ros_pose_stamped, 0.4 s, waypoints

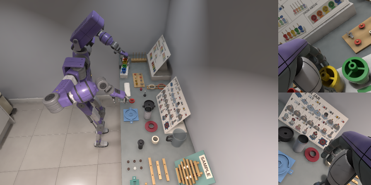R 292 -391 1192, 0 1 -100, 100 0 0, 56, tips 15 11 124, 24 82 125, 6 82 126, -10 40 66. L 355 397 972, 0 0 -100, -100 -1 0, 46, tips 16 -15 125, 24 -76 125, 6 -76 126, -10 -43 55. Base. Camera 310 -1147 2070, 10 69 -72, 99 -10 4
right_pose: {position: {x: 0.2916, y: -0.3906, z: 1.1924}, orientation: {x: -0.708, y: -0.707, z: -0.002, w: 0.001}}
right_gripper: {position: 0.0558}
right_thumb: {thumb_x: 0.0149, thumb_y: 0.0110, thumb_z: 0.1244}
right_index: {index_x: 0.0241, index_y: 0.0815, index_z: 0.1254}
right_middle: {middle_x: 0.0059, middle_y: 0.0820, middle_z: 0.1258}
right_ring: {ring_x: -0.0101, ring_y: 0.0401, ring_z: 0.0658}
left_pose: {position: {x: 0.3553, y: 0.3975, z: 0.9716}, orientation: {x: 0.710, y: -0.704, z: 0.001, w: 0.001}}
left_gripper: {position: 0.0457}
left_thumb: {thumb_x: 0.0155, thumb_y: -0.0153, thumb_z: 0.1246}
left_index: {index_x: 0.0240, index_y: -0.0761, index_z: 0.1253}
left_middle: {middle_x: 0.0059, middle_y: -0.0759, middle_z: 0.1256}
left_ring: {ring_x: -0.0103, ring_y: -0.0426, ring_z: 0.0554}
base: {forward: 0.0000, left: 0.0000, turn_left: 0.000}

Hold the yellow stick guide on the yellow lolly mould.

right_pose: {position: {x: 0.2915, y: -0.3902, z: 1.1924}, orientation: {x: -0.706, y: -0.708, z: -0.001, w: 0.002}}
right_gripper: {position: 0.0559}
right_thumb: {thumb_x: 0.0149, thumb_y: 0.0106, thumb_z: 0.1244}
right_index: {index_x: 0.0241, index_y: 0.0817, index_z: 0.1254}
right_middle: {middle_x: 0.0059, middle_y: 0.0822, middle_z: 0.1259}
right_ring: {ring_x: -0.0101, ring_y: 0.0404, ring_z: 0.0654}
left_pose: {position: {x: 0.3553, y: 0.3975, z: 0.9596}, orientation: {x: 0.710, y: -0.704, z: 0.001, w: -0.001}}
left_gripper: {position: 0.0317}
left_thumb: {thumb_x: 0.0155, thumb_y: -0.0270, thumb_z: 0.1225}
left_index: {index_x: 0.0226, index_y: -0.0701, index_z: 0.1246}
left_middle: {middle_x: 0.0059, middle_y: -0.0699, middle_z: 0.1244}
left_ring: {ring_x: -0.0103, ring_y: -0.0427, ring_z: 0.0553}
base: {forward: 0.0000, left: 0.0005, turn_left: 0.000}
